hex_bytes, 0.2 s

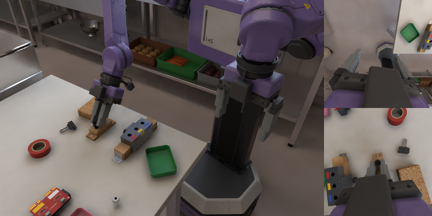R -205 563 647, -33 82 -47, -82 -1 57, 17. L 166 370 423, 0 100 0, -71 0 70, 94. Camera 608, 0 62 78, 100 0 0

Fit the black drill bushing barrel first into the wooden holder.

7FF7FF805800800800FFF800800800800800800000
